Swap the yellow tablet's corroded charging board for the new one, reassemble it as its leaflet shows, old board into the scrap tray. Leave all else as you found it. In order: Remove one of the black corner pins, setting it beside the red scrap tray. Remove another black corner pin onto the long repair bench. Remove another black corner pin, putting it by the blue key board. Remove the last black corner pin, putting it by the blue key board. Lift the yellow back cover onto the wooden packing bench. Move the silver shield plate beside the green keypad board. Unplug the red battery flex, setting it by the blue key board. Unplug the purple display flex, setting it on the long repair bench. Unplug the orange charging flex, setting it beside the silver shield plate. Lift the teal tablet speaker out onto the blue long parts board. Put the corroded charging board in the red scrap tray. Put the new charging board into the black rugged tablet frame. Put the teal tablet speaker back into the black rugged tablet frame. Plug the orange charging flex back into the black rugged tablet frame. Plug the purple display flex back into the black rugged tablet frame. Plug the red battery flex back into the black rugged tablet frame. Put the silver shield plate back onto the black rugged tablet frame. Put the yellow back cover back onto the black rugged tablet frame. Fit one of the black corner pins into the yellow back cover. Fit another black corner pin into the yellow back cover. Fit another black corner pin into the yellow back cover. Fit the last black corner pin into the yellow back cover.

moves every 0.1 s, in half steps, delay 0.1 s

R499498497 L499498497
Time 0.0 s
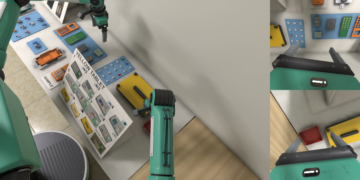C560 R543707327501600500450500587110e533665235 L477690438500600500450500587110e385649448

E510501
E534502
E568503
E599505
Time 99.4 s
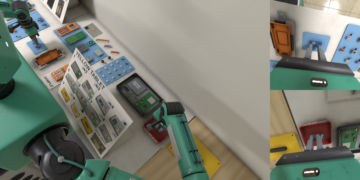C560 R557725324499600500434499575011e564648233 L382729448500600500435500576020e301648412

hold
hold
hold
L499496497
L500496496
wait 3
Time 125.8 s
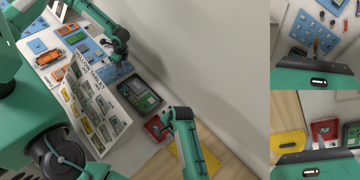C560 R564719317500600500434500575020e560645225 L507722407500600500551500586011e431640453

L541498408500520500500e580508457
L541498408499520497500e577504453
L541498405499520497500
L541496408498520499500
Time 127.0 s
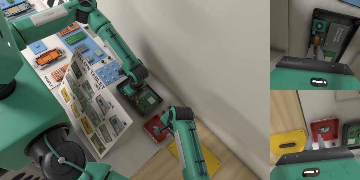C560 R564719317500600500434500575020e560645225 L525729367500600500574500567011e462647429

hold
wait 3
L496498502
hold
hold
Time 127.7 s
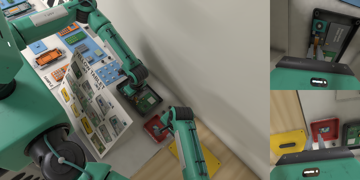C560 R564719317500600500434500575020e560645225 L525728367500600500574500567011e462647429

hold
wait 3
L498510499
L498520499
L498524499
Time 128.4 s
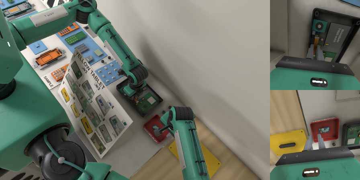C560 R564719317500600500434500575020e560645225 L525731367500600500574500567011e462648429

L498518499
L497514501
L497512501
L497512501
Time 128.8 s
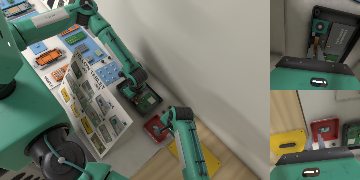C560 R564719317500600500434500575020e560645225 L525734367500600500574499567011e462650428

L497516501
hold
hold
L497506501
L497500501
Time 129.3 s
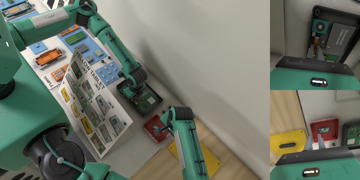C560 R563719317500600500434500575020e560645225 L525734367500600500574500567011e462651428

L497498501
hold
hold
hold
L497498501500500500510
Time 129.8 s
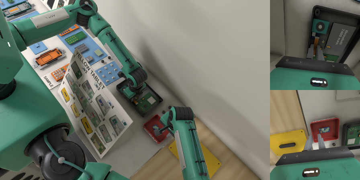C560 R564719317500600500434500575020e560645225 L525734367500600500574500567011e462651429

L497498501500500500508
hold
hold
L498496499
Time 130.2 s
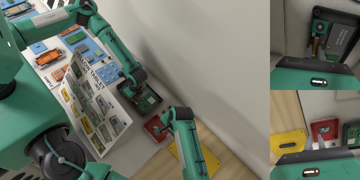C560 R564719317500600500434500575020e560645225 L525734367500600500574500567019e462651429

L498480499
L497460505
L487446525500494500500e483466520
L476444548500488500500e466458538
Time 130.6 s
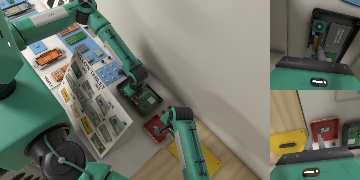C560 R564719316500600500434500575020e560645225 L524726370500600500572500569019e460646431

L464464574500482500500
L458484594500478500500
L454496603500476500500
L451498604500474500500e427494552
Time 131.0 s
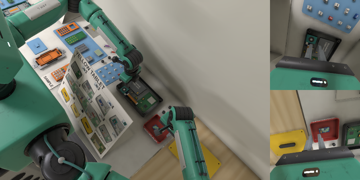C560 R564719317500600500434500575020e560645225 L515723390501600500560500580019e446642443

L452500602499474502500e424492548
L455498601500474500500e426492542
L455500599502476501500
L452500602502476501500
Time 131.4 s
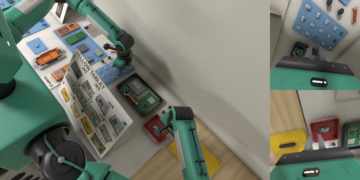C560 R564719316500600500434500575020e560645225 L506723412500600500544500590019e429641453

L452498602500476500500
L453498600500474500500e426498526
L453500600502474501500e432498520
L455500599502476501500e437500516
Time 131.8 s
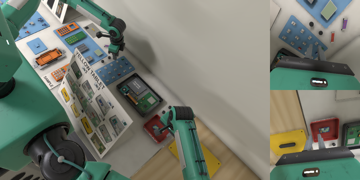C560 R564719317500600500434500575020e560644225 L497722432500600500528500596019e413640459

L453500600500476500500e436502513
L456498600500476500500e443496510
L461510584500478500500
L469522568500482500500
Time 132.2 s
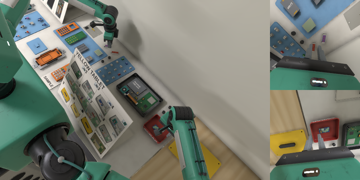C560 R563719317500600500434500575020e560645225 L488723452500600500511500599019e400641462

L480536541502490501500
L492538516
L497524501
hold
